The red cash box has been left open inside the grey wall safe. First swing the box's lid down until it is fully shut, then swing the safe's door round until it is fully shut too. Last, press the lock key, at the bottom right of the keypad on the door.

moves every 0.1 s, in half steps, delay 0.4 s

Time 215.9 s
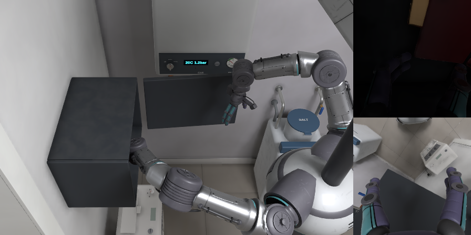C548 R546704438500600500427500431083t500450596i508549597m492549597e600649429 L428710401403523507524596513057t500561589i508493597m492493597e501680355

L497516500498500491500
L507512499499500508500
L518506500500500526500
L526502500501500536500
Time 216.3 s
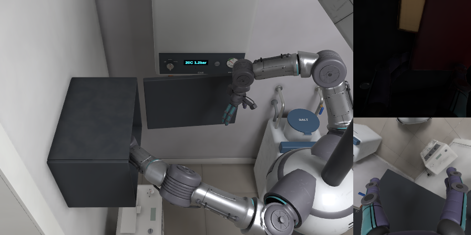C548 R546704438500600500427500431083t500450596i508549597m492549597e600649429 L423713402405531505532594511057t500561589i508493597m492493597e500685361

L527502498502500540500i500505499
L526502500502500540500i500508497
L526504500502500537500i500511496e497520503
L526506500501500538500t500498501i500513494
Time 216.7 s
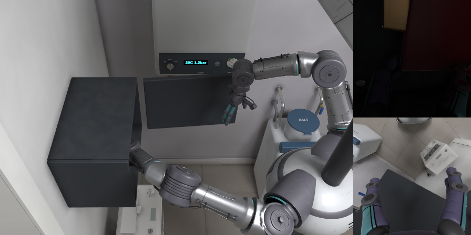C548 R546704438500600500427500431083t500450596i508549597m492549597e600649429 L425715402403522505523597511058t500561589i508491598m492493597e500685361

L526508500501500538500t500497503i500513494
L526510500501500538500t500498502i500513494
R500500500 L523510499501500536500t500495504
L520500499t500495503i500510497
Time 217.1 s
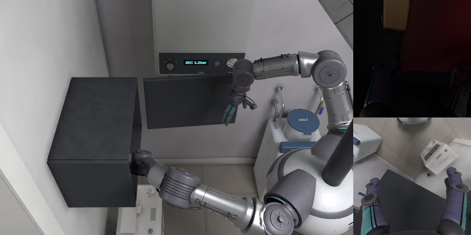C548 R546704438500600500427500431083t500450596i508549597m492549597e600649429 L429715402400497505498599512058t500562589i508492597m492493597e500688361

L518488500500500500500t500498501i500508498
L515482503500500484500t500502498i500503500
L518482509498502476500t500507495i500495503
L520484512499504470500t500504497i500490504
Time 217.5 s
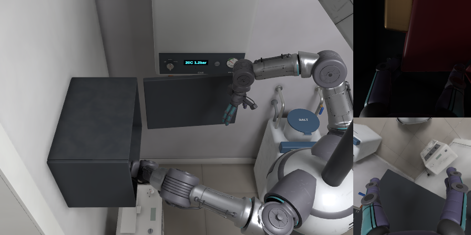C548 R546704438500600500427500431083t500450596i508549597m492549597e600649429 L435716402405469506469594513054t500560590i508496595m492493597e500693365

L523488512499506467500t500501499i500492502
L527492511499506467500t500498502i500496501
L529494513499506467500t500498501i500499499
L528498516499506467500
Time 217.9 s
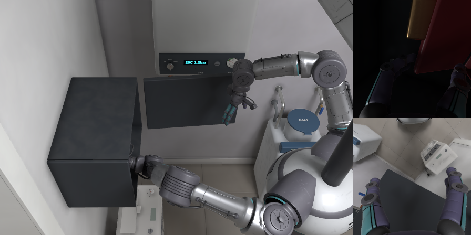C548 R546704438500600500427500431083t500450596i508549597m492549597e600649429 L439713404402481507482598513055t500563588i508499596m492493597e500688362

L527502517499506467500
L522504518499508470500
L515502519498508473500
L509502511499504483500
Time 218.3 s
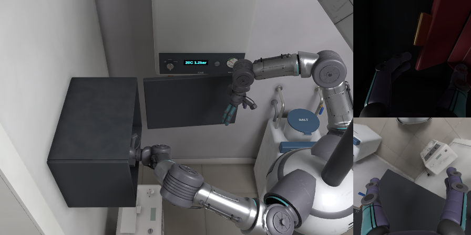C548 R546704438500600500427500431083t500450596i508549597m492549597e600649429 L444712406401502511504599512057t500562589i508493597m492493597e501680358

hold
L500500500
hold
Lt500493504
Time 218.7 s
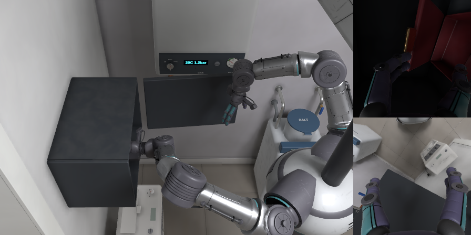C548 R546704438500600500427500431083t500450596i508549597m492549597e600649429 L449713410404524516526596511056t500561589i508493596m492493597e502676356

Lt500479508
Lt500466510
Lt500464506
Lt500463497
Lt500464489
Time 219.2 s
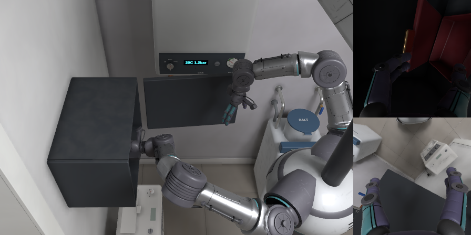C548 R546704438500600500427500431083t500450596i508549597m492549597e600649429 L449713410405527517529595510053t500558591i508493596m492493597e503676356

Lt500468483
Lt500474478
Lt500482481
Lt500489486
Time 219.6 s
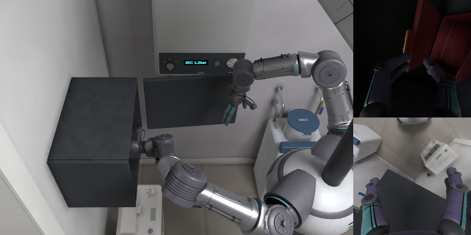C548 R546704438500600500427500431083t500450596i508549597m492549597e600649429 L449713410405527517529595510016t500521599i508493596m492493597e503676356

Li500501500
Lt500497493
Lt500497493
R501498502t500502500i500499500m500499500 L500496500
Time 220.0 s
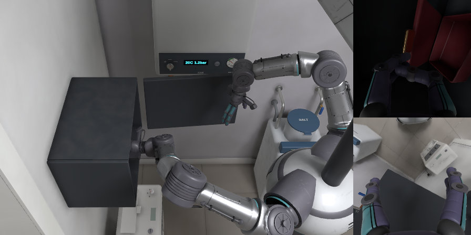C548 R546704438500600500427500431083t500450596i508549597m492549597e600649429 L449713410405527516529595510000t500486578i508492597m492492597e503676356

R504484507497504503500t500505500i500495500m500495500 L490486503
R506468516492510506500t500508500i500492500m500492500 L479478509
R509452529486514509500t500510500i500490500m500490500 L474480516
R512442537483518511500t500510500i500489500m500489500 L474488519
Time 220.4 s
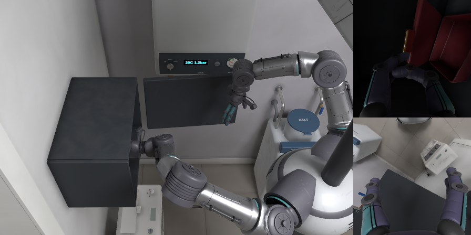C548 R546704438500600500427500431083t500450596i508549597m492549597e600649429 L449713410405527516529595510000t500485575i508491597m492491597e503676356

R513438544482520512500t500508500i500489500m500489500 L478502521
R514438545481520515500t500507500i500489500m500489500 L486516517
R512444547481520515500t500505500i500489500m500489500 L493520511
R510448546483520517500t500505500i500489500m500489500 L501518504
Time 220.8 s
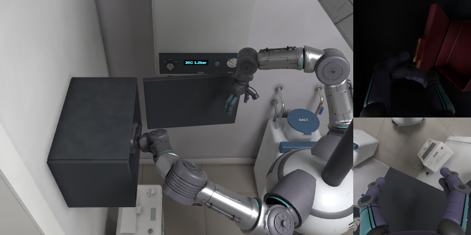C548 R547696443495600493423492437068t500460596i508540597m492540597e603649431 L444710413405527516529595510000t500484574i508491597m492491597e503675357

R508454548481518518500t500506500i500489500m500489500 L511514501501498502500
R508460548481518518500t500508500i500488500m500488500 L520514499
R505468547481516518500t500509499i500494499m500494499 L527520498500500500500i500505499m500505499
R503474544482516520500t500509499i500494499m500494499 L530526499i500507498m500508498
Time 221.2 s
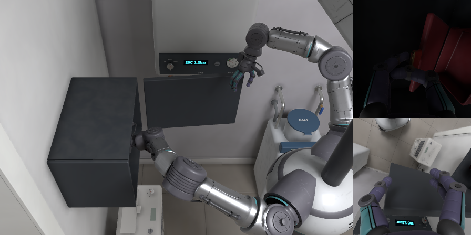C548 R550684452482597481416475452048t500468597i508527597m492527597e607651437 L442713416405527516529595510000t500483573i508491597m492491597e503679362

R500482544482516520500t500509500i500496500m500496500 L531534500i500510497m500510496
R499488543480516519500t500508500 L531540500i500511496m500512495e495516504
R493496539480516519500t500508498i500494498m500494498 L527542498i500505499m500512495
R490502535480516519500t500501500i500499500m500499500 L520542499499500498500i500501500m500511495
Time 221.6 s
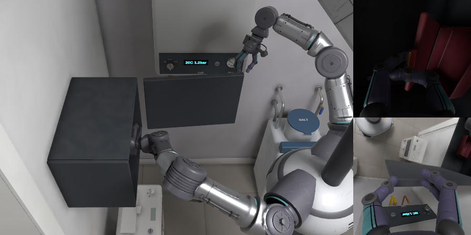C548 R551676461468591472415460465030t500475596i508516597m492516597e608654443 L445716416405526516528595511000t500483571i508491597m492490598e503679362

R484510528478514518500t500502500 L513538500i500499501m500508497
R482516525477514516500t500507498i500495499m500495499 L509532498i500499500m500506498
R477522519477514516500t500517493i500487495m500487495 L504526499m500503500
R472526513476514515500t500500501i500501500m500501500 L503522500m500500501
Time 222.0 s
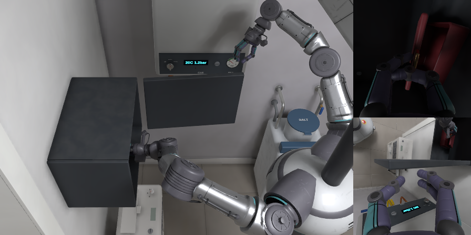C548 R549674471450579464420442485013t500486595i508511596m492511596e607660449 L452725416405527516528595511000t500484572i508495596m492496596e502682363

R469532507473514512500 L502516499m500499501
R466534502472514510500 L500514500m500499500
R461538496474512509500 Lm500503498
R458540490472512507500 L496502498m500507496
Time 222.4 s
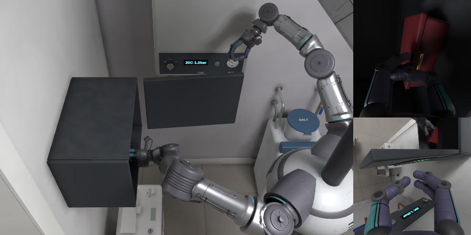C548 R545677476437565458427432504000t500495592i508504594m492504594e606665453 L454732416405527516529595510000t500483571i508492597m492495596e502685366

R457538489473512504500 L496488498i500505499m500510496
R460536486474512503500 L500472497i500507498
R469530484478508502500 L513464497i500505499m500507497
R480520488486506501500 L525468495i500502500
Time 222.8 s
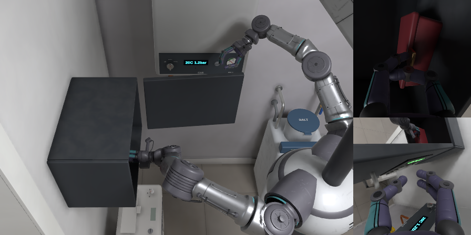C548 R537685476429551452433430524012t500488596i508511596m492511596e606670456 L454734416405527516528595510000t500482571i508491597m492489598e502687367

R491510495493502501500 L520482496i500501500
R496502498 Li500500499
Li500501499
hold
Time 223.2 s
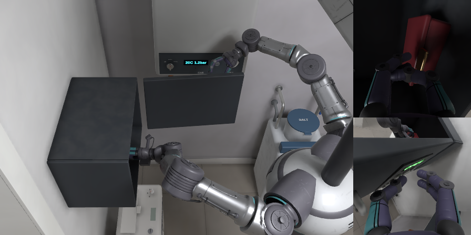C548 R529692473424541449437434541013t500487596i508512596m492512596e605675458 L456728415405527516529595510000t500483571i508494597m492495595e502684365

L503496500i500501500
L511478501
R500500497 L525454502
R503500485500502500500 L539432504
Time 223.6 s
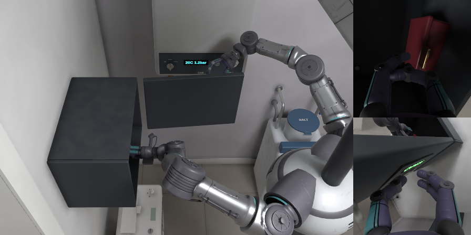C548 R528692472424540449437435543013t500487596i508512596m492512596e604676458 L457727415405527516529595510000t500483571i508493597m492496594e503682364

R506500469 L548416507501500502500e517454486
R507500445497504503500 L552408506
R503500425497506505500 L549406503501498502500
R499498405496506508500 L544402500503498503500
